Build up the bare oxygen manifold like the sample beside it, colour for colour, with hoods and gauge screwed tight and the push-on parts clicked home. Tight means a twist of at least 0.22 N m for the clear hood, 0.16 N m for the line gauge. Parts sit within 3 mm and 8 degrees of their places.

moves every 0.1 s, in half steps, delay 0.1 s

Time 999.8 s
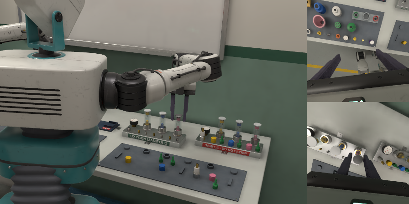C520 R531645592499600500600501494041e547567519 L398611556500600500600500491128e325557543

R500500500
R500500500500500500486
hold
hold
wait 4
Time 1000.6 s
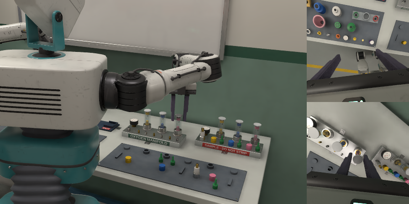C520 R531645592499600500600501503041e547567519 L398611556500600500600500491128e326557543

hold
hold
hold
R500500500500508500494
R500500500500544500500
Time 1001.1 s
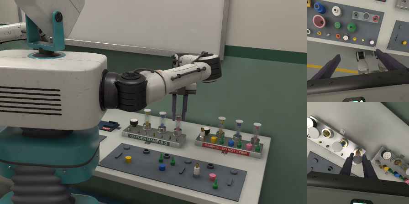C520 R531645592499600500600501503031e547567519 L398611556500600500600500491128e326557543

R500500500500582500500
R500500500500598500500
R500500500500602500500
R500500500500602500500e497488504
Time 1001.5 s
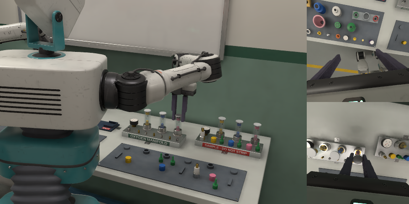C520 R531645592500600500588500453031e547567519 L398611556500600500600500491128e326557543

R500500500500602500500
R500500500500602500500
R500500500498602501500
R500500500498602501500
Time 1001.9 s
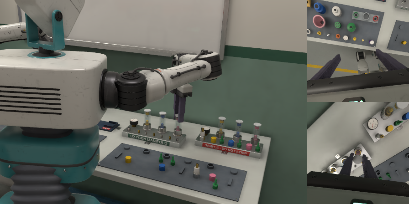C520 R531645592500600500521500402031e546565519 L398611556500600500600500491128e325557543

R500500500498604501500
R500500500498604501500
R500500500498602501500
R500500500498602501500e496492502
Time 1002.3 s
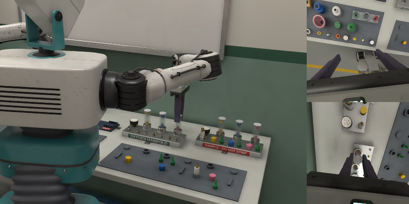C520 R531645592500600500454500411030e546565519 L398611556500600500600500491128e325557543

R500500500500602500500
R500500500500602500500
R500500500501604502500
R500500500501604502500e497490504
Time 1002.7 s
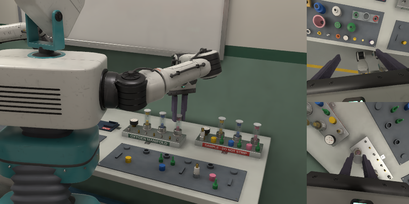C520 R531645592500600500402500479030e546564519 L398611556500600500600500491128e325557543

R500500500501602502500
R500500500501602502500
R501500502501602502500
R501500502501602502500
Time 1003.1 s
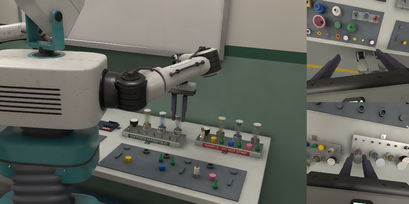C520 R531645592500600500416500554030e545562520 L398611556500600500600500491128e325557543

R500500500501602502500
R500500500501602502500
R500500500501604502500e498490501
R500500500500604500500
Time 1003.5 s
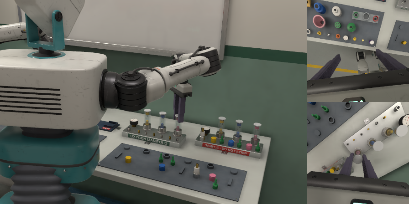C520 R531645592500600500468500595030e545562520 L398611556500600500600500491128e325557543

R500500500500602500500
R500500500500602500500
R500500500500602500500
R500500500500602500500
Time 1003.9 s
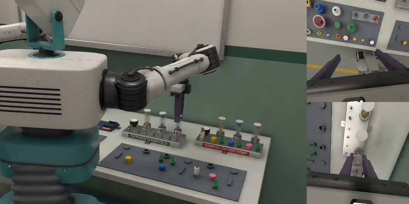C520 R531645592500600500545500589030e544560520 L398611556500600500600500491128e325557543

R500500500500596500500e496486500
R500500500500560500500
hold
hold
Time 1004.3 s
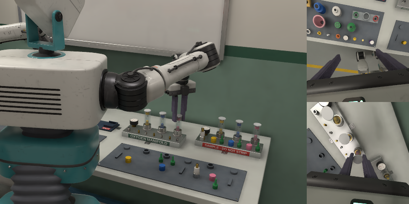C520 R531645592500600500590500544030e544558521 L398611556500600500600500491128e325557543

hold
R500500500500500500510
hold
hold
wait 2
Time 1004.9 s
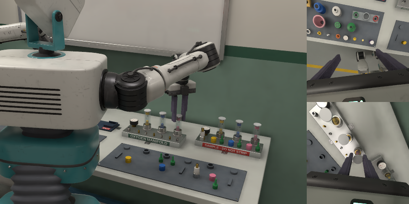C520 R531645592500600500590500544040e544558521 L398611556500600500600500491128e325557543

hold
R500500500500474500500
R500500500500430500500
R500500500500402500500
